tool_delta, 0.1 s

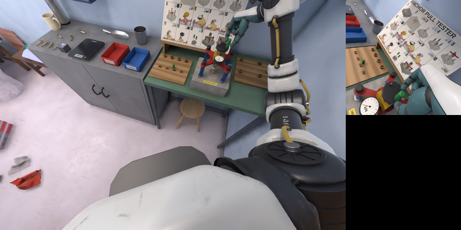R 256 317 536, -16 99 -5, -29 0 96, 14, tips 15 26 124, 15 68 125, 7 43 72, -10 40 63, -21 38 57. Base. Camera 1384, 2 89 46, 100 -2 0

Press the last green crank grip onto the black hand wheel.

R501501499t500500500i500500500m500500501r500499502l500501501 B500500500
